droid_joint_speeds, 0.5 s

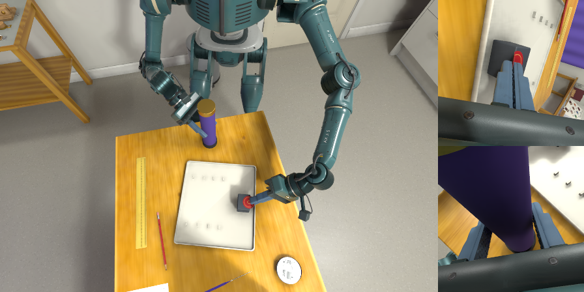R joints 15 15 -23 121 -132 78 156, 430 -15 103, 35 72 -60, 90 -44 0, 48. L joints 66 31 -74 47 -55 56 2, 645 162 53, 26 -75 -61, 4 -62 78, 1. Torso joints 328. Base. Camera 832 90 778, -45 -8 -89, -13 99 -2

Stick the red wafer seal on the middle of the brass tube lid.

[0.00, 0.00, 0.00, 0.00, 0.00, 0.00, 0.00, 0.65, 0.54, -0.21, -0.75, 0.29, -0.89, 0.07, 1.03, 1.00, 0.000, 0.000, 0.000, 0.000]
